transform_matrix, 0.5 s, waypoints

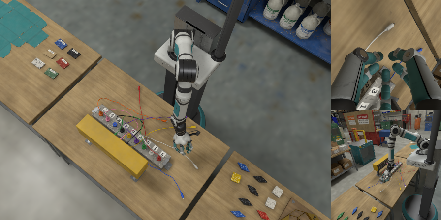R 414 336 121, 21 45 -87, 97 -19 14, 27, tips 0 -22 147, 21 -7 147, 13 18 147, -13 17 147, -21 -7 147. Base. Camera 1022 525 1965, -37 -22 -90, -61 79 6
matrix: 0.103 0.972 0.213 0.414 0.875 -0.190 0.446 0.336 0.474 0.141 -0.869 0.121; gripper: 0.027; thumb: 0.000 -0.022 0.147; index: 0.021 -0.007 0.147; middle: 0.013 0.018 0.147; ring: -0.013 0.017 0.147; little: -0.021 -0.007 0.147
base: 0.000 0.000 0.000

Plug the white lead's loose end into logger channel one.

matrix: 0.486 0.854 0.186 0.408 0.575 -0.472 0.669 0.410 0.659 -0.218 -0.720 0.046; middle: 0.012 0.017 0.147; ring: -0.013 0.018 0.147
